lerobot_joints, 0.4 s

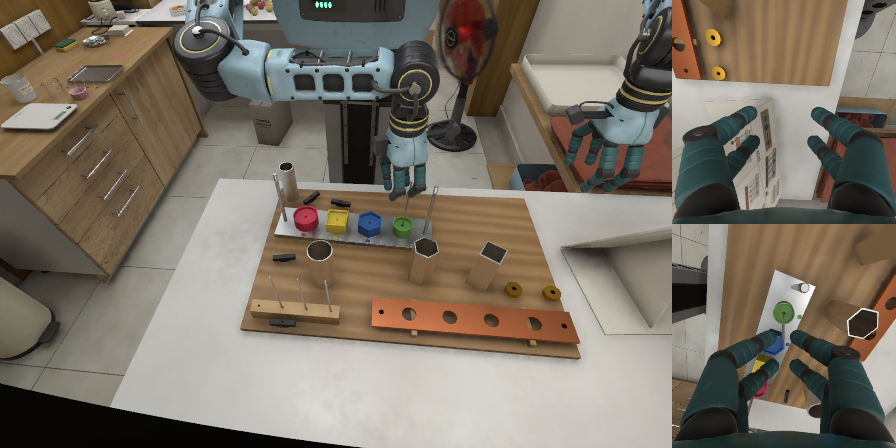R joints 70 -5 -89 88 71 -91 71, 340 124 160, -1 1 -100, 93 36 0, 13, tips 19 -15 131, 19 14 131, -19 14 131, -19 -13 130. L joints 90 111 -101 126 -97 81 -159, 295 451 195, 0 0 -100, -100 -10 0, 55, tips 18 36 130, 19 -36 131, -19 -36 131, -19 36 131. Torso joints 784. Base. Camera 816 97 608, -63 -14 -76, -16 99 -4
{"right_j1.pos": 70.3, "right_j2.pos": -4.6, "right_j3.pos": -89.2, "right_j4.pos": 88.1, "right_j5.pos": 70.7, "right_j6.pos": -90.8, "right_j7.pos": 71.1, "right_grip.pos": 12, "right_thumb_x.pos": 18.5, "right_thumb_y.pos": -15.2, "right_thumb_z.pos": 130.7, "right_index_x.pos": 18.6, "right_index_y.pos": 14.2, "right_index_z.pos": 130.9, "right_middle_x.pos": -18.6, "right_middle_y.pos": 14.0, "right_middle_z.pos": 130.6, "right_ring_x.pos": -18.6, "right_ring_y.pos": -13.5, "right_ring_z.pos": 130.4, "left_j1.pos": 89.9, "left_j2.pos": 111.4, "left_j3.pos": -101.1, "left_j4.pos": 126.3, "left_j5.pos": -96.8, "left_j6.pos": 80.9, "left_j7.pos": -158.9, "left_grip.pos": 50, "left_thumb_x.pos": 18.1, "left_thumb_y.pos": 35.9, "left_thumb_z.pos": 130.4, "left_index_x.pos": 18.6, "left_index_y.pos": -35.8, "left_index_z.pos": 130.7, "left_middle_x.pos": -18.6, "left_middle_y.pos": -35.9, "left_middle_z.pos": 130.7, "left_ring_x.pos": -18.6, "left_ring_y.pos": 35.5, "left_ring_z.pos": 130.9, "t1.pos": 784.4, "forward.pos": 0.0, "left.pos": 0.0, "turn_left.pos": 0.0}

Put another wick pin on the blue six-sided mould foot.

{"right_j1.pos": 72.6, "right_j2.pos": -1.6, "right_j3.pos": -86.0, "right_j4.pos": 90.3, "right_j5.pos": 73.0, "right_j6.pos": -93.6, "right_j7.pos": 69.9, "right_grip.pos": 13, "right_thumb_x.pos": 18.5, "right_thumb_y.pos": -15.5, "right_thumb_z.pos": 130.6, "right_index_x.pos": 18.6, "right_index_y.pos": 15.8, "right_index_z.pos": 131.0, "right_middle_x.pos": -18.6, "right_middle_y.pos": 15.4, "right_middle_z.pos": 130.6, "right_ring_x.pos": -18.6, "right_ring_y.pos": -15.2, "right_ring_z.pos": 130.4, "left_j1.pos": 89.9, "left_j2.pos": 111.3, "left_j3.pos": -101.1, "left_j4.pos": 126.3, "left_j5.pos": -96.8, "left_j6.pos": 80.9, "left_j7.pos": -158.8, "left_grip.pos": 50, "left_thumb_x.pos": 18.1, "left_thumb_y.pos": 36.0, "left_thumb_z.pos": 130.4, "left_index_x.pos": 18.6, "left_index_y.pos": -36.1, "left_index_z.pos": 130.7, "left_middle_x.pos": -18.6, "left_middle_y.pos": -36.4, "left_middle_z.pos": 130.7, "left_ring_x.pos": -18.6, "left_ring_y.pos": 35.8, "left_ring_z.pos": 130.9, "t1.pos": 784.4, "forward.pos": -0.1, "left.pos": 0.1, "turn_left.pos": 0.0}
